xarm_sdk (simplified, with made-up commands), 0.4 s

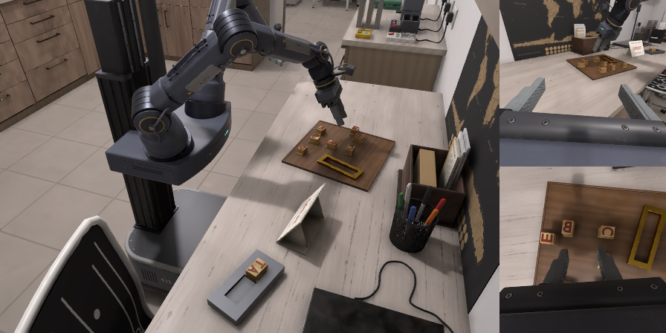R 577 86 852, 49 -2 -87, -3 -100 0, 42. L 326 446 887, 71 -70 -7, -70 -71 -5, 110. Base. Camera 643 -1006 1450, -27 75 -60, 95 32 -1
right.set_servo_cartesian([577.0, 86.0, 851.7, 179.7, -29.3, -1.8])
right.set_gripper_position(323)
left.set_servo_cartesian([325.7, 446.3, 886.9, -145.0, -85.0, -79.7])
left.set_gripper_position(850)
base.move(0.0, 0.0, 0.0)

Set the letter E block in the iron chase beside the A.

right.set_servo_cartesian([594.3, 157.8, 822.1, 179.6, -30.6, -10.6])
left.set_servo_cartesian([325.8, 446.3, 886.9, -144.0, -85.0, -80.7])
